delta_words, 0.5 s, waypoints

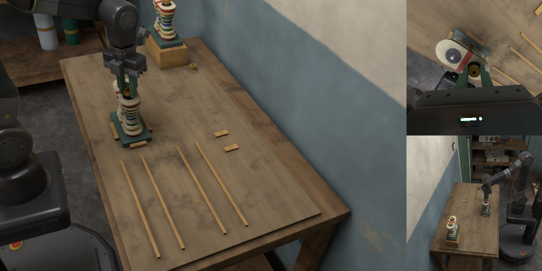R -187 645 901, 0 100 0, 89 0 -47, 27. Camera 823, 3 67 74, 100 -4 0

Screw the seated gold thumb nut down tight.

R right 0 tipaway 0 open 13
